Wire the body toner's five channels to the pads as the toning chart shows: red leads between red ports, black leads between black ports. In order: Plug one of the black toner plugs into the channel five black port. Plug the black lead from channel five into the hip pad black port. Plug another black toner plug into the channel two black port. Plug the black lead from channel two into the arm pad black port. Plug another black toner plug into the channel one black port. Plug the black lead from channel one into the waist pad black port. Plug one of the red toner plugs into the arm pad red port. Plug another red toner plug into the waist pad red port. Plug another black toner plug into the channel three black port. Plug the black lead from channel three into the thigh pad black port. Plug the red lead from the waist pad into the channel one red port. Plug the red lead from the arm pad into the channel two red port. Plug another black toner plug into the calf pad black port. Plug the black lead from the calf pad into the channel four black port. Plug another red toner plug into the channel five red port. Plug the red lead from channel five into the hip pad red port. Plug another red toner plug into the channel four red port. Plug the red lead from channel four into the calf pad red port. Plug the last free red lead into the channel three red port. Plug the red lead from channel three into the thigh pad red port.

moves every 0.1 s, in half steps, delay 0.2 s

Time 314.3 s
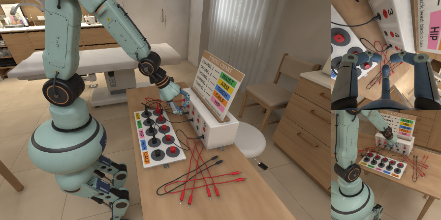C535 R517609403550587500566462435021t500481633i516509633m484509632e427491407

R514504390502500542500
R516510383508498546500
R518518385510496542500
R520526389513498534500
R520530401513500525500
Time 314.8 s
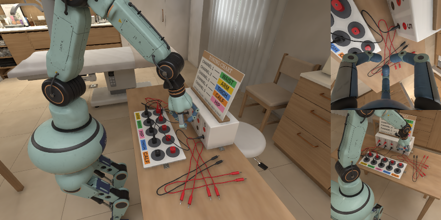C535 R520612376517598505576490435021t500481633i516509633m484509632e443499396

R517528421509500516500
R512522446506500510500
R507512472
R502506488500502500500
hold
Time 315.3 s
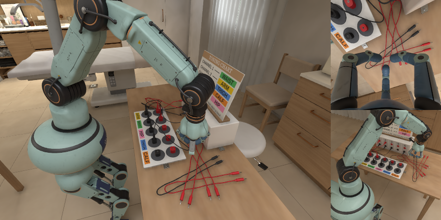C535 R523618357503599514576507435021t500481633i516509633m484509632e456511383

hold
R508504500502498498500
R544526496511484484500
R582552491519470471500
R596570498519464467500
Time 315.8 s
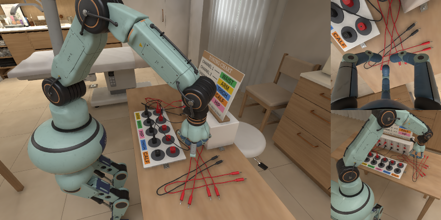C535 R527620357507598518579505439021t500481633i516509633m484509632e458514381

R592576509515466469500
R573570517511474472500
R553556518509482478500
R533536515505488486500
R516520509502494492500
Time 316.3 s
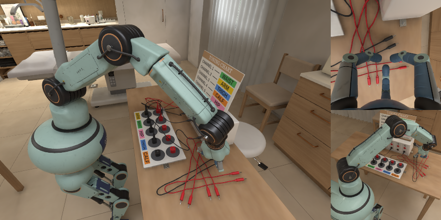C535 R549638359523591534592491463021t500481633i516509633m484509632e471534373

R506508502
hold
R500500500500500500500
hold
R502502502
R508510512500496500500
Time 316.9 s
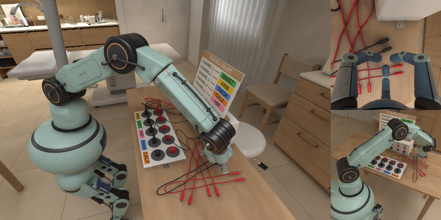C535 R552641360525590536593488465021t500481633i516509633m484509632e472536372

R511518524500494500500
R513524525500492500500
R509528518500492500500
R506528512
R504526506500498500500
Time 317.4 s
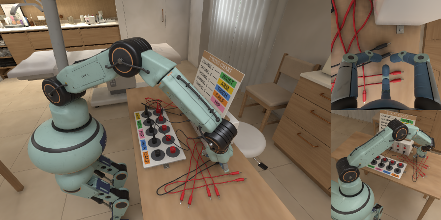C535 R554647365523590537595488471021t500481633i516509633m484509632e475541374

R502522504
R502516502
R502508496498504500500
R502502490496506500500
R505500484494510500500
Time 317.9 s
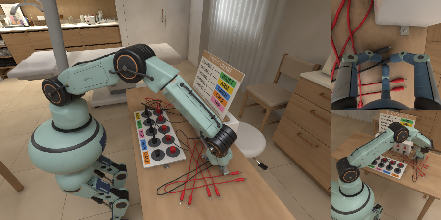C535 R555651366523590537595488470021t500481633i516509633m484509632e477544374

R507500480494514500500
R507500480494514500500
R507500482494512500500
R505500486494510500500
R502500492496506500500
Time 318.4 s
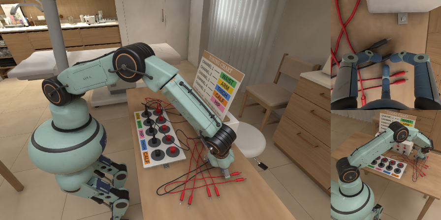C535 R557651360527592529591486460021t500481633i516509633m484509632e476543374

R502502496
hold
hold
hold
hold
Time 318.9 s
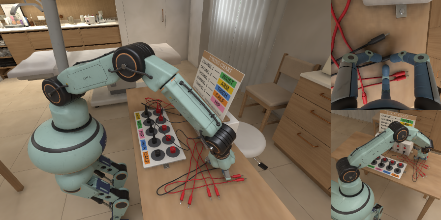C535 R557651359527592527590486459021t500481633i516509633m484509632e476543374

R500500498500516500500
R500500498500530502500
R500498498498536502500
R500498498498534502500
R500500498498532502500
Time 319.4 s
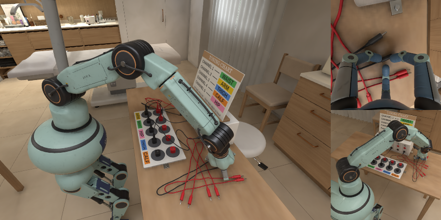C535 R557651359531593520579486440021t500481633i516509633m484509632e476540375

R500500498498530500500
R500502502498520500500
R498504506496512500500
R500506504
R500510502
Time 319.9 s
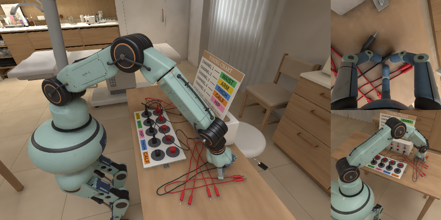C535 R557651359534593512566485426021t500481633i516509633m484509632e475537379

R500510500500500500500
hold
Ri500500501m500500501
hold
Ri500500502
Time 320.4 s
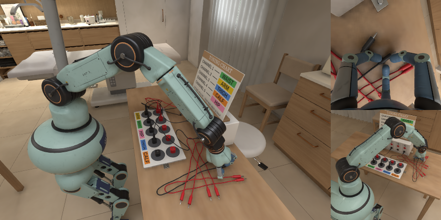C535 R557652359535593511565484426021t500481633i516509632m484509632e475537379

hold
R500502500
R500498502502502502500i499501502
R500498504502510500500
R502500506502516500500
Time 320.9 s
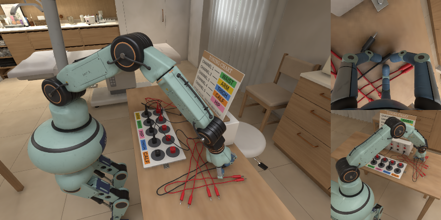C535 R557652359534593511565485425021t500481633i516509633m484509633e475537379

R500506506502512500500
R500510502
Ri501500501
hold
hold
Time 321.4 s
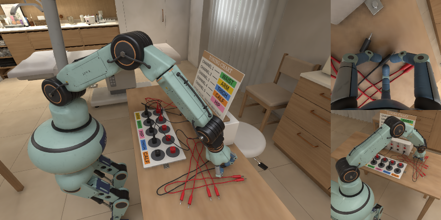C535 R558652360536593510558486420021t500481633i515510632m484509633e475536380

hold
Rt500505500i496497501m504498500
hold
Rt500505500m504497500
Rt500505500i496497500m504497500
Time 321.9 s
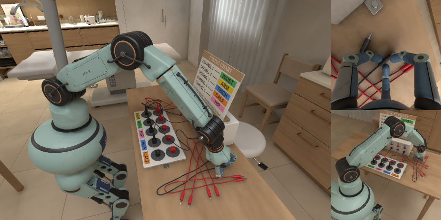C535 R558652360536593510558486420016t500485633i515509632m487508633e475536380

Rt500502500i496497500m504497500
Rt500499499m500500499
Ri496498500
Ri496498501
hold
Rt500502499i499500500m502499499
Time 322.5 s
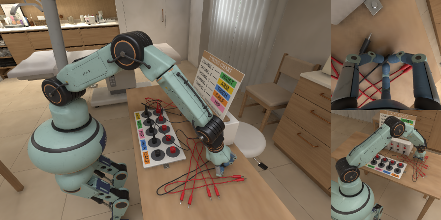C535 R558651360536593510558486420011t500486633i511506631m488507632e475536380

Rt500504498i497499499m505497497
R498510500t500505497i496498497m507496495
Ri496498499m506495496
Ri497499500
R496500500
R490490500i500501502
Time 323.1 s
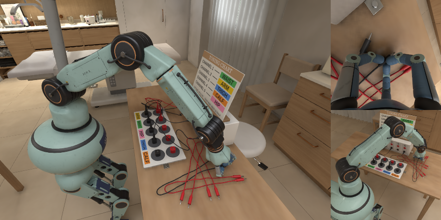C535 R558652360536593510558486420007t500487632i508504628m490508632e475537380

R486474497i502501503m504495496
R482460495t500503498i503502503m503495497
R480454495m502495497
R478452495i501501501
R482462495500500502500
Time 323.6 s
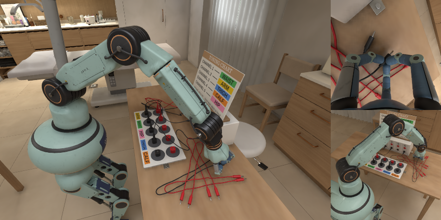C535 R554645359536593510558486420008t500487632i509505630m490507632e471529380

R492482498
hold
hold
R500500500
hold
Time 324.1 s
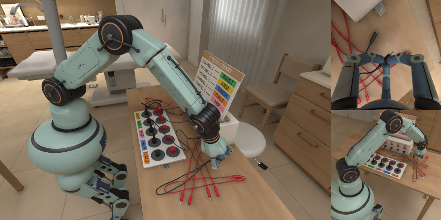C535 R551639358535593510558486420009t500487632i509506631m490507632e468526381

hold
hold
hold
hold
hold
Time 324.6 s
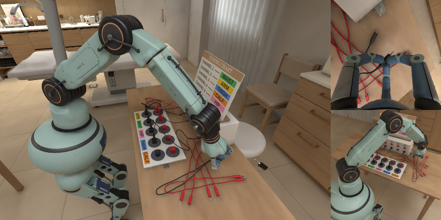C535 R551639358535593510558486420009t500487632i509506631m490507632e468525381

R486494507496476502500
R471490517492450504500
R465488521492442504500
R463486521492442506500t500504497i500498500m503494496
R455484522488442508500t500505497i499498500m504493496
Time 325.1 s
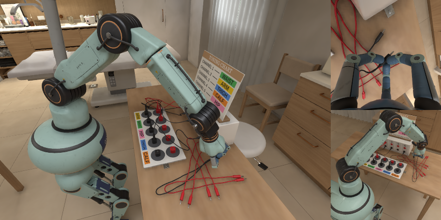C535 R546637362530594515579484441009t500487632i509506631m490507632e467523381

R445482522486446511500
R427480521477452517500m503494496
R413478519467458521500m504493495
R409476515459464523500
R408476511455468522500
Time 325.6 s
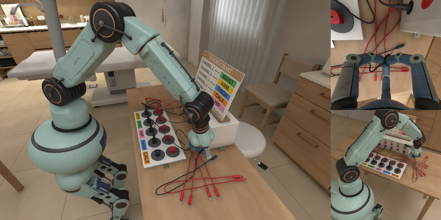C535 R528632367511599506599489488008t500487632i509504630m490507632e460513388

R404474510455476526500
R401476514453486530500
R405488519447492528500
R413504519447494522500
R433526518459494515500
